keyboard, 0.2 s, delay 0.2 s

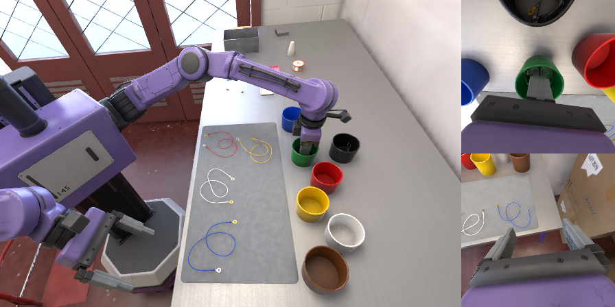R -230 464 135, 70 70 -16, -9 -14 -99, 94. L 177 576 474, 0 100 0, -17 0 -99, 1. Camera 611, -7 77 64, 100 10 0

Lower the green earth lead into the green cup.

L> x1
